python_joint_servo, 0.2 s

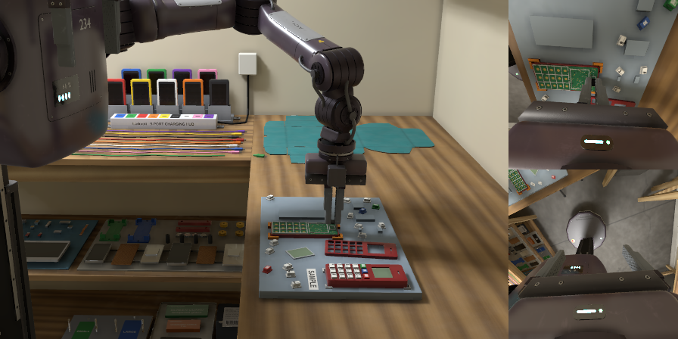R joints 170 40 -100 133 -73 72 -170, 230 -106 401, 0 0 -100, 0 -100 0, 110. L joints 97 44 -113 90 -72 5 60, 512 251 48, -1 0 -100, 97 24 0, 7. Torso joints 700. Base. Camera 697 -893 530, -27 91 -32, 96 29 0
right.servo_j([2.960, 0.691, -1.744, 2.324, -1.271, 1.265, -2.968])
right.gripper.move(0.110)
left.servo_j([1.688, 0.774, -1.965, 1.577, -1.261, 0.081, 1.044])
left.gripper.move(0.007)
torso.move(0.700)
base.move(0.000, 0.000, 0.000)

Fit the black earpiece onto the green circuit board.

left.servo_j([1.671, 0.766, -1.961, 1.568, -1.252, 0.072, 1.075])
left.gripper.move(0.005)
